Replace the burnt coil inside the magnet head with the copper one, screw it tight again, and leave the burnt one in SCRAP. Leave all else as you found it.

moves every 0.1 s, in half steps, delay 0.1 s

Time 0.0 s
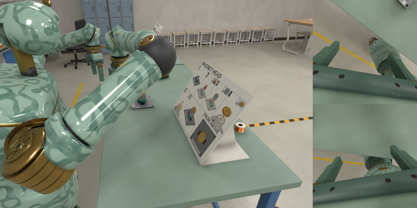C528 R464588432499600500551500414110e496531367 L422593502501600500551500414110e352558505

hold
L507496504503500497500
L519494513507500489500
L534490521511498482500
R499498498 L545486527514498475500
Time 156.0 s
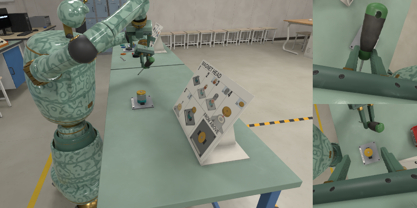C528 R478553502495584554600502506070e436539425 L484593537507575435416470455026e449565637

L533536592529440540500
L531536592530436538500
L531536592531436534500
L533538594532432530500
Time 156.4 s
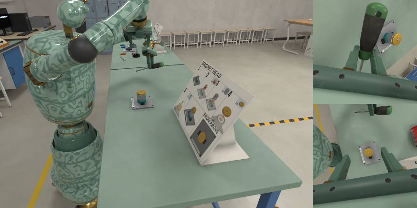C528 R478553502495584554600502506070e436539425 L491601557506589454456461419026e446562640

L533536594531432524500
L532534596530430520500
L531534594531430516500
L531536594532430514500
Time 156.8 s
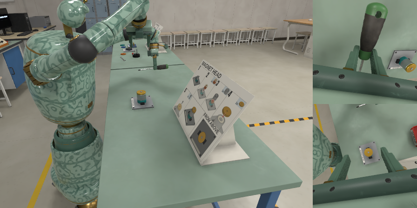C528 R478553502495584554600502506070e436539425 L499609578504597477510477403026e445561641

L526542578528440511500
L517556556521456507500e510502492
L508566533512474503500
R498498500 L503568513
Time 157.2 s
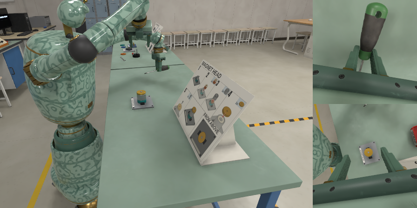C528 R478553502495584554600502506070e436539425 L504619594500600498553498415026e446561639

L501560504
L500546500
L498528500
L498514500
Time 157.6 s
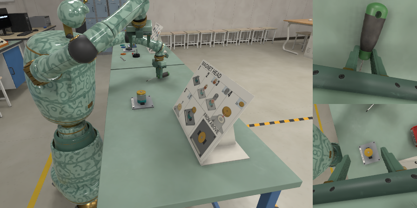C528 R478553502495584554600502506070e436539425 L505633596500600500557500418026e447565639

L498504500502500500530
hold
L498498500500500500500
hold
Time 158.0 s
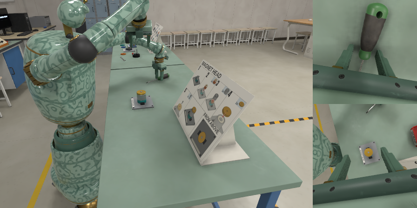C528 R478553502495584554600502506070e436539425 L505635596500600500557500418056e448566639

hold
hold
L500482500
L500462500
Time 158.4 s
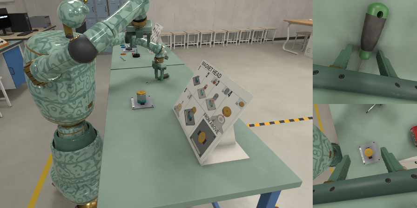C528 R478553502495584554600502506070e436539425 L505634596500600500557500418056e448566639

L497442497
L495430497500500500505
L489424493
L484422490500500500507
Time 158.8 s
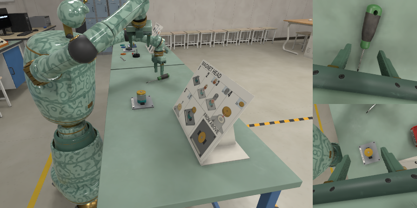C528 R478553502495584554600502506070e436539425 L504621596500600500557500418061e446562639

L478424488
L476430488500500502503
L481446487
L486464490
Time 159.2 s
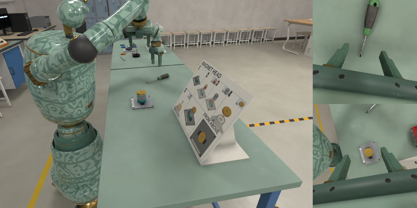C528 R478553502495584554600502506070e436539425 L499606593500600500557499418070e444557640

L493482496502500500500
hold
L498498500
hold
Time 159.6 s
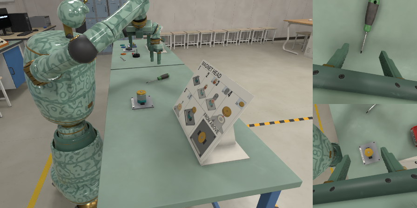C528 R478553502495584554600502506070e436539425 L498602592500600500557500418070e444555640

hold
hold
hold
hold
